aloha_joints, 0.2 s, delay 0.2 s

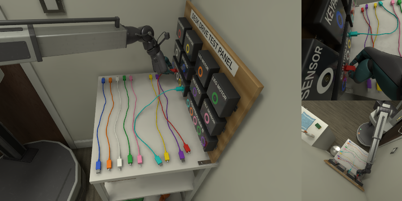R joints -37 82 293 -27 -60 152, 799 474 92, 58 52 -63, 12 -82 -56, 0, tips 9 39 120, 16 66 123, 7 33 70, -8 29 64, -18 31 57. Torso joints 646. Base. Camera 778 -288 644, -7 69 -72, 99 13 2
[-0.651, 1.424, 0.293, -0.463, -1.052, 2.655, 0.00, 0.009, 0.039, 0.120, 0.016, 0.066, 0.123, 0.007, 0.033, 0.070, -0.008, 0.029, 0.064, -0.018, 0.031, 0.057, 0.646, 0.000, 0.000, 0.000]

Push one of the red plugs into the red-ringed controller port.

[-0.652, 1.428, 0.283, -0.463, -1.056, 2.653, 0.00, 0.010, 0.038, 0.119, 0.016, 0.072, 0.123, 0.007, 0.033, 0.070, -0.008, 0.029, 0.064, -0.017, 0.031, 0.057, 0.646, 0.000, 0.000, 0.000]
